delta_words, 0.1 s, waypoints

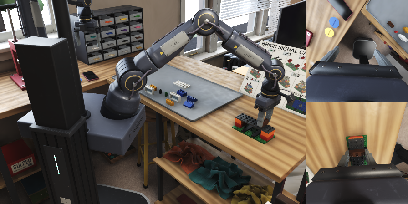R 439 624 957, 0 100 0, -78 0 -62, 46. L -359 431 1465, 0 100 0, 96 0 -29, 110. Base. Camera 700, -1 48 88, 100 3 0

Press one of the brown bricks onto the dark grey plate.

R down 2 tipaway 0 close 10 L right 0 tipaway 0 B500500500
